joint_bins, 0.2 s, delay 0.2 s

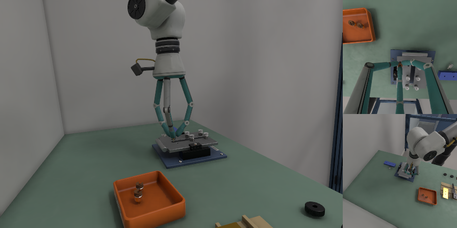R joints 91 -23 119 80 -97 -62 67, 540 -356 960, -1 0 -100, -53 -85 0, 9, tips 0 -11 198, 11 5 199, -9 5 199. Torso joints 533. Base. Camera 723 139 1111, -34 -92 -19, -93 35 -6

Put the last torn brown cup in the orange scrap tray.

135 129 157 107 93 142 146 0 128 128 128 128 128 128 128 128 128 127 128 128 128
